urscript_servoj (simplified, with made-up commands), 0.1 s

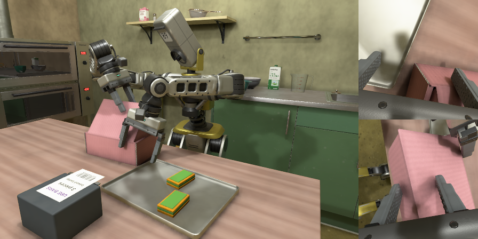R joints 104 24 -81 68 -62 91 -36, 507 -48 1022, -7 45 -89, 99 -4 -10, 53. L joints 101 14 -98 54 -74 76 41, 608 56 910, 17 -24 -96, 0 -97 24, 108. Torso joints 289. Base. Camera 1175 454 1201, -88 -40 -27, -42 91 1
right: servoj([1.8187, 0.4169, -1.4115, 1.1904, -1.0799, 1.5928, -0.6270])
right: rq_move(133)
left: servoj([1.7635, 0.2373, -1.7135, 0.9384, -1.2864, 1.3204, 0.7071])
left: rq_move(4)
set_torso([0.289])
set_base([0.000, 0.000, 0.0000])

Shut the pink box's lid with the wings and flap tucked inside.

right: servoj([1.8162, 0.4208, -1.4147, 1.2010, -1.0892, 1.5822, -0.6256])
right: rq_move(134)
left: servoj([1.7630, 0.2375, -1.7128, 0.9388, -1.2843, 1.3221, 0.7029])
left: rq_move(3)
set_base([0.000, 0.000, 0.0003])
